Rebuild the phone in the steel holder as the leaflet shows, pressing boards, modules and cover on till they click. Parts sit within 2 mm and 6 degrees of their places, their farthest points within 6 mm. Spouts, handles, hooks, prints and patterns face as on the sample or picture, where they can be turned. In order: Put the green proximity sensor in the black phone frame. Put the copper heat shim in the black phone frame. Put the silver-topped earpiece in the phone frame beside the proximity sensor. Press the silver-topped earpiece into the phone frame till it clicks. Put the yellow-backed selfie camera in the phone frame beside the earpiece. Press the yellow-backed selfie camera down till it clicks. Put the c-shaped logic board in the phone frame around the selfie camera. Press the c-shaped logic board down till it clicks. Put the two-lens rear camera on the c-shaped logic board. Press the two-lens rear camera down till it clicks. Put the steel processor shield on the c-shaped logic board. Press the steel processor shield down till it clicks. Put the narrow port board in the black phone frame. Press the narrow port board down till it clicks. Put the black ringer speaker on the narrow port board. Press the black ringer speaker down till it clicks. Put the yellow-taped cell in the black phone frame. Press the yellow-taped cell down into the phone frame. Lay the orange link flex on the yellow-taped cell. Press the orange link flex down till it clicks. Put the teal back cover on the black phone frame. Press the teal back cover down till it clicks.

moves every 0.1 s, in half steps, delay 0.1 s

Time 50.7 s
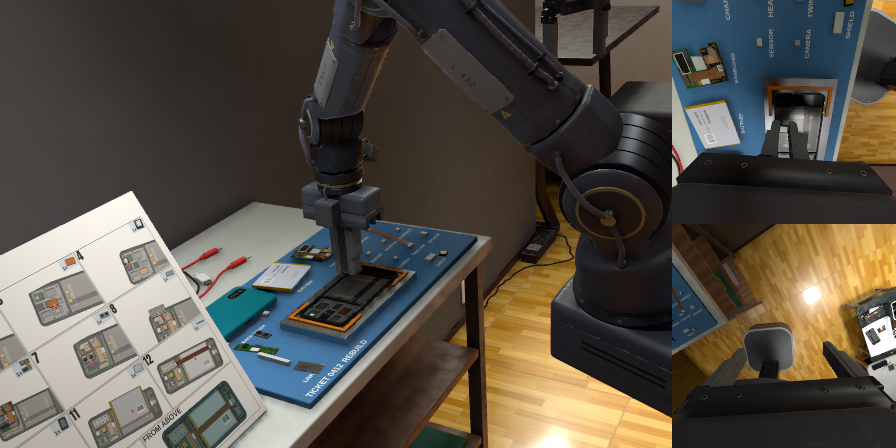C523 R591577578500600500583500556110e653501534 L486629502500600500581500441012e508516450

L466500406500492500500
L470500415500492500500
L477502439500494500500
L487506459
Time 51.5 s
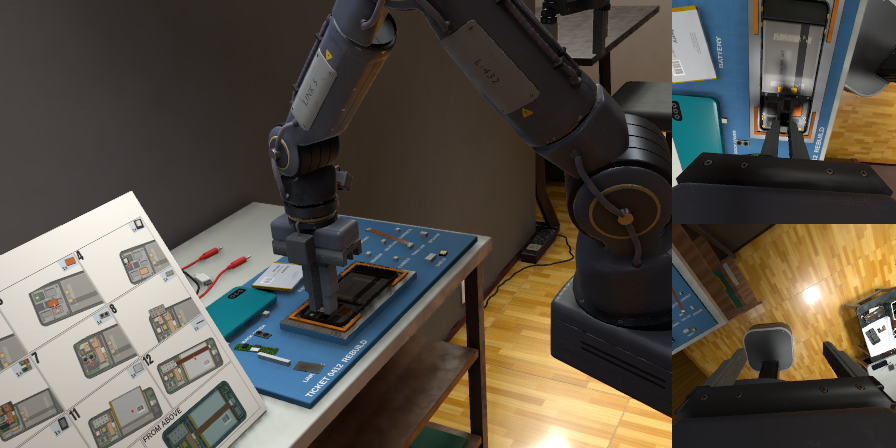C523 R591577578500600500583500556110e653501534 L479631483500600500584500446012e511514441

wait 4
L502504499
L502508499
L502508499
L502504499
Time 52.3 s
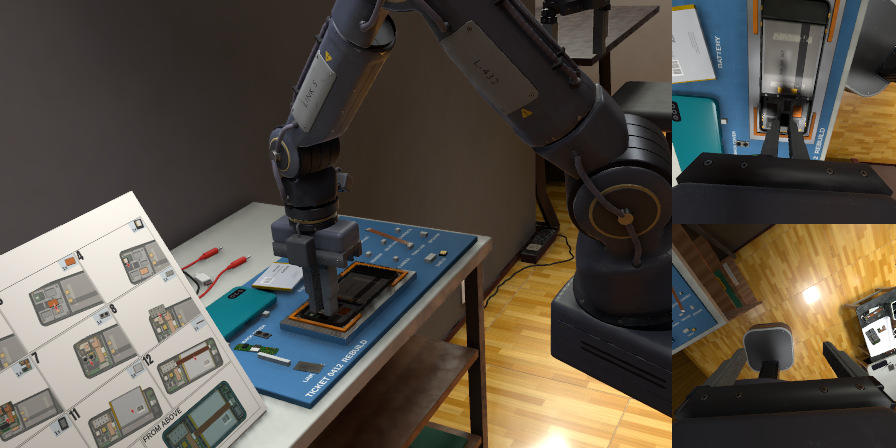C523 R591577578500600500583500556110e653501534 L479632483500600500584500446012e510514441

L502502499
hold
hold
hold
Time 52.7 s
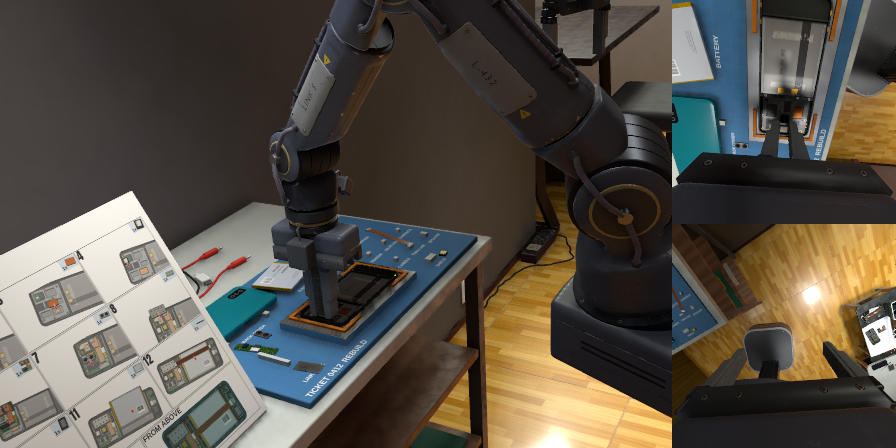C523 R591577578500600500583500556110e653501534 L479632483500600500584500446012e510515442

L502498499500502500503
hold
L502496499
L502494499
L502492499
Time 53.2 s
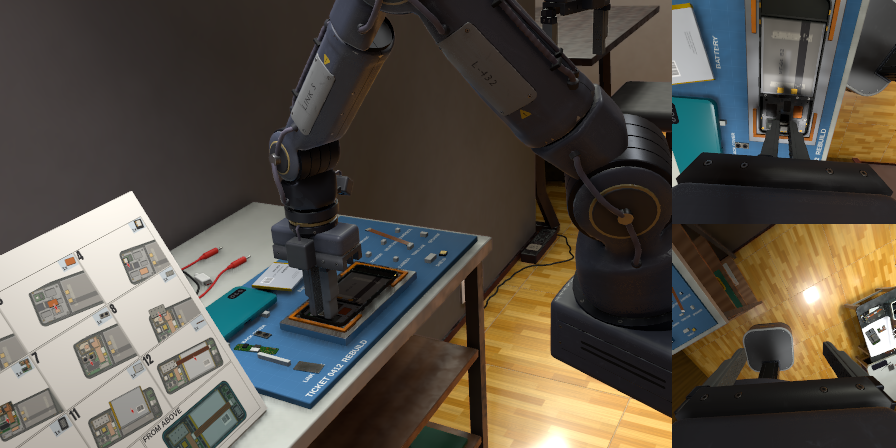C523 R591577578500600500583500556110e653501534 L479632483500600500584500445015e510514441

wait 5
L502498499500500500485
hold
hold
hold
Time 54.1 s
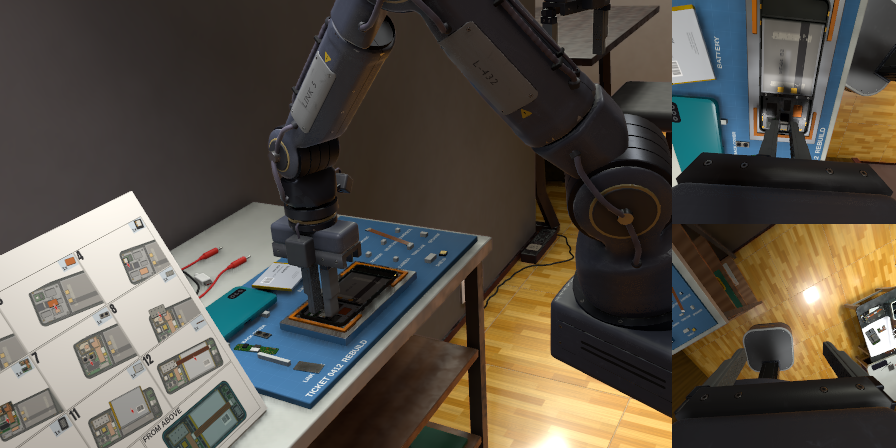C523 R591577578500600500583500556110e653501534 L479631483500600500584500445008e511514441

hold
hold
L502502499
L502510499
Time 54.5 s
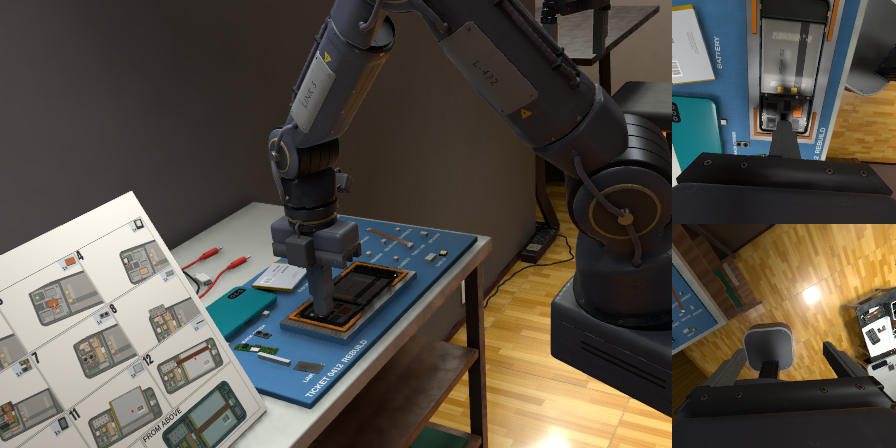C523 R591577578500600500583500556110e653501534 L479632483500600500584500445000e510514441

L502518499
L503526501
L503530501e478520502
L503532498e479518501
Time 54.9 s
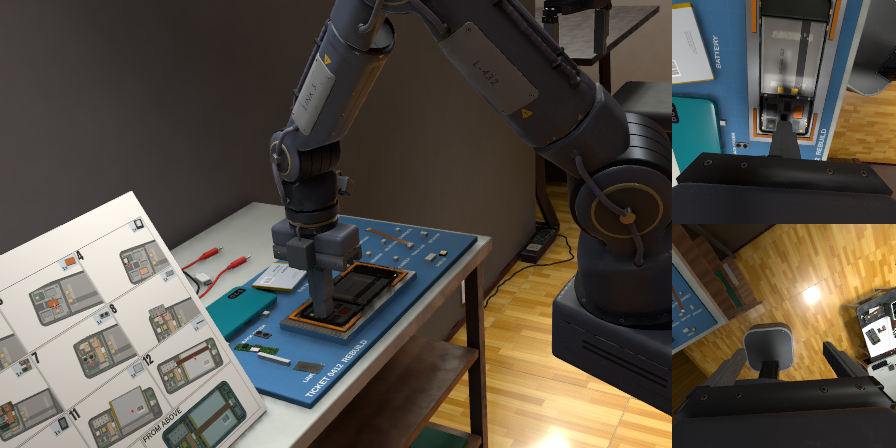C523 R591577578500600500583500556110e653501535 L479632483499600500584501445000e509515441

hold
hold
hold
L502506499
L502486499
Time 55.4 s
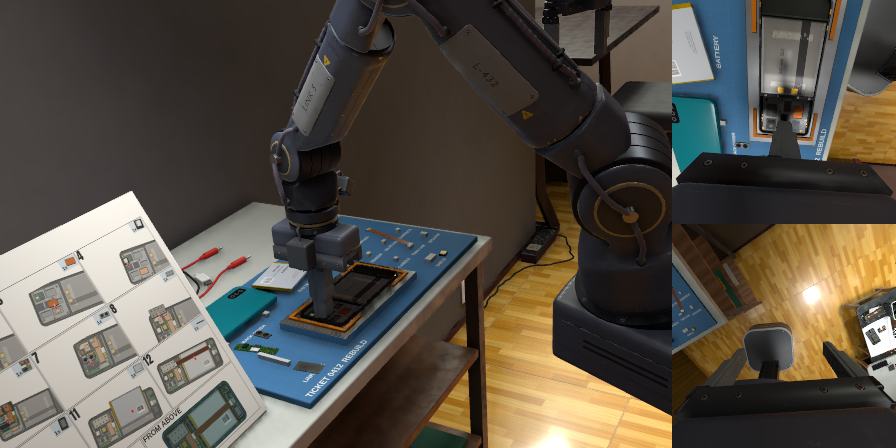C523 R591577578500600500583500556110e653501535 L479632483499600500584501445000e509515441

L502482499
hold
hold
hold
